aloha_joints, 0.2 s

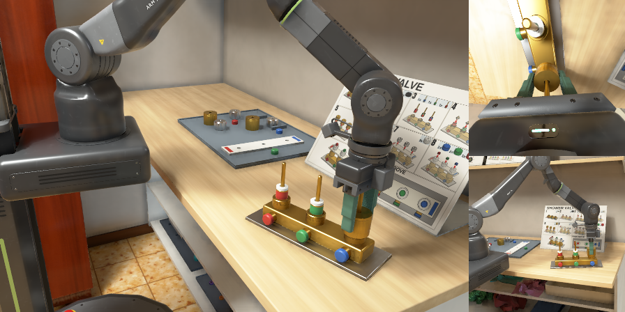R joints 40 62 67 0 51 31, 486 -437 878, 0 0 -100, 94 34 0, 48. Torso joints 539. Base. Camera 53 -951 1258, 33 86 -38, 94 -34 2
[0.691, 1.080, 1.166, 0.000, 0.895, 0.538, 0.43, 0.539, 0.000, 0.000, 0.000]

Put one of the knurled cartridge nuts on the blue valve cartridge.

[0.692, 1.084, 1.163, 0.001, 0.895, 0.955, 0.35, 0.539, 0.000, 0.000, 0.000]
